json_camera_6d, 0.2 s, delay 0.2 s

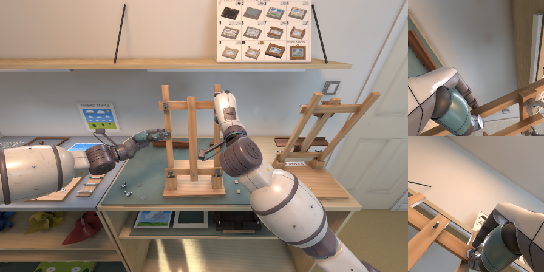R 55 -112 602, -4 -26 96, -6 -96 -26, 6, tips 18 39 154, 24 76 155, 9 54 93. L -153 -10 670, 98 -20 -5, 0 25 -97, 1, tips 23 -44 153, 26 -74 155, 9 -56 78. Base. Head 0 30. Camera 1445, 0 -87 -50
{"right": {"position": [0.055, -0.112, 0.602], "rotation": [-0.997, 0.071, -0.027, -0.062, -0.963, -0.263], "gripper": 0.006, "thumb": [0.018, 0.039, 0.154], "index": [0.024, 0.076, 0.155], "middle": [0.009, 0.054, 0.093]}, "left": {"position": [-0.153, -0.010, 0.670], "rotation": [-0.210, -0.946, -0.245, 0.003, 0.250, -0.968], "gripper": 0.001, "thumb": [0.023, -0.044, 0.153], "index": [0.026, -0.074, 0.155], "middle": [0.009, -0.056, 0.078]}, "base": [0.000, 0.000, 0.000], "head": [0.001, 0.525]}

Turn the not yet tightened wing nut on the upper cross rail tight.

{"right": {"position": [0.055, -0.114, 0.602], "rotation": [-0.989, -0.132, -0.070, 0.146, -0.953, -0.266], "gripper": 0.000, "thumb": [0.032, 0.049, 0.151], "index": [0.023, 0.073, 0.153], "middle": [0.009, 0.054, 0.093]}, "left": {"position": [-0.153, -0.010, 0.670], "rotation": [-0.210, -0.946, -0.247, 0.002, 0.252, -0.968], "gripper": 0.000, "thumb": [0.023, -0.068, 0.144], "index": [0.028, -0.052, 0.146], "middle": [0.009, -0.056, 0.078]}, "base": [0.000, 0.000, 0.000], "head": [0.001, 0.525]}
